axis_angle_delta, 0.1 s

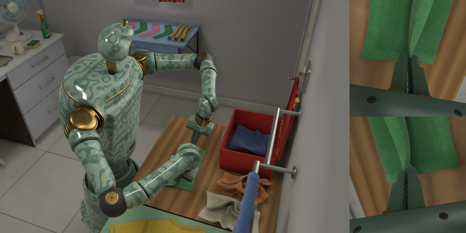R 439 -160 58, -33 24 -91, 94 -2 -34, 3. L 441 62 58, -26 -15 -95, -96 2 26, 4. Base. Camera 752 -948 1026, -29 74 -61, 94 34 -4

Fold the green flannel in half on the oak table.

right position: 1.9 0.2 -0.9; rotation: 0.18 0.98 -0.02 1.2; gripper: 0.4
left position: 1.5 0.2 -0.9; rotation: 0.22 -0.97 -0.13 5.3; gripper: 0.3
